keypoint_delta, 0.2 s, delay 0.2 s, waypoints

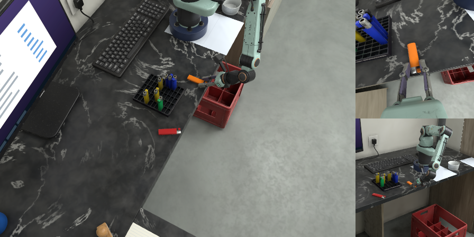R 107 974 679, -66 67 33, 45 0 89, 22. Camera 991, 0 88 47, 100 0 0

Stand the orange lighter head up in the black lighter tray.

R500492499507498520491502481
